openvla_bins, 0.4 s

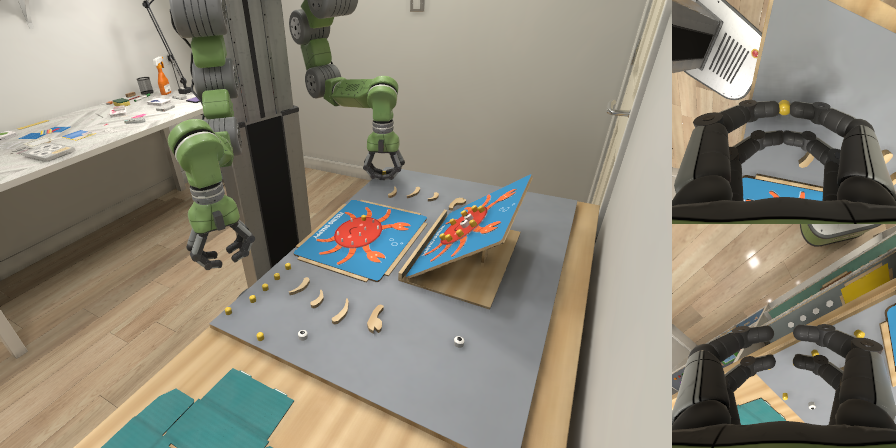R -231 76 865, 6 85 53, 87 -31 39, 19, tips 18 -17 130, 18 17 130, -18 17 131, -18 -18 131. L 144 -141 1258, 7 85 53, 97 7 -24, 8, tips 18 12 130, 18 -12 130, -18 -6 130, -18 5 131. Base. Camera 580, -6 -85 -53

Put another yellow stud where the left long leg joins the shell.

128 128 128 128 128 128 37 128 128 128 128 128 128 128 128 128 128 128 128 119 152 71 122 61 86 0 128 128 128 128 128 128 128 128 128 128 128 128 128 128 128
